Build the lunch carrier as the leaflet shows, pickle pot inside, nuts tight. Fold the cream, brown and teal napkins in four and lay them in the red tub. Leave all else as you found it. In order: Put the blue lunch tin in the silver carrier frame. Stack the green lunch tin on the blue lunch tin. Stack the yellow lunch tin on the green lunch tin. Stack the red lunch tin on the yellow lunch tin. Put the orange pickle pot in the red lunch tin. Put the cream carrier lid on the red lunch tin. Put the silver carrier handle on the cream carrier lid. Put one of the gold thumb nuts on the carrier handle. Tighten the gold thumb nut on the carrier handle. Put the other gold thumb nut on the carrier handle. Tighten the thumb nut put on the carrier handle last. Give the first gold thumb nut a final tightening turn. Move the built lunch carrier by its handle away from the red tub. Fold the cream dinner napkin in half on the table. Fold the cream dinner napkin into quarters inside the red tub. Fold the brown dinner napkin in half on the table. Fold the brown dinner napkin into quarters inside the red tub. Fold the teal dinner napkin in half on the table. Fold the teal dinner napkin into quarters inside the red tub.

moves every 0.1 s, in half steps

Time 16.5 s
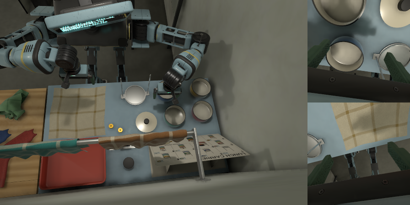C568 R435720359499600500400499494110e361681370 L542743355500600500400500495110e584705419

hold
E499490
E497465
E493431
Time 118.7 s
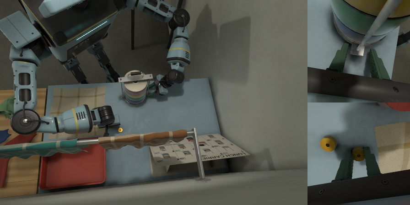C568 R468776321500600500402500479023e398695302 L520771373437577489483500598041e557702453

L492508497
L496504499
hold
hold
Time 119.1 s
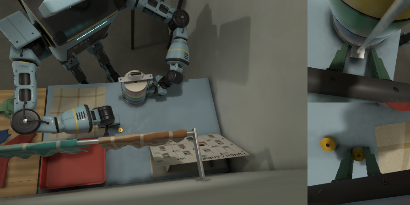C568 R468776321500600500402500479023e398695302 L519772373437577489483500598041e557703452

hold
L500500500500500500460
hold
hold
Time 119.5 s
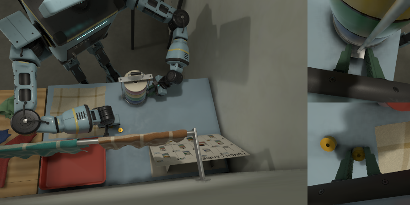C568 R468776321500600500402500479023e398695302 L519772373437577488482500598027e557703452

hold
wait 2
R500488500
R500476500
R500460503500496500500
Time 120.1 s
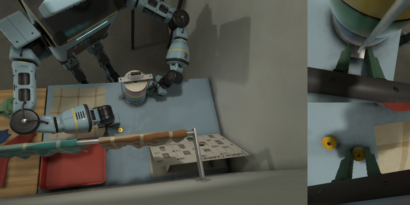C568 R468773321500600500402500480023e398693302 L519772373437577488482500598027e557703452

R501448506500492500500
R502440507500486500500
R503438510500480500500
R504436514500474500500
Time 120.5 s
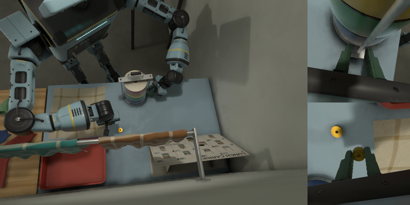C568 R469761322501600500405501470023e396688301 L519772373437577488482500598027e557703452

R505438517499468502500
R505438517500466500500e506464499
R505438517500468500500
R503438518500468500500
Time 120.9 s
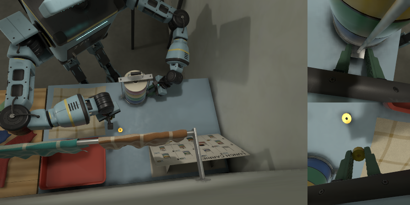C568 R470747326501600500415500448023e397681301 L519772373437577488482500598027e557703452

R505440519500466500500
R505442519500466500500
R507446521500466500500
R507452523499466502500
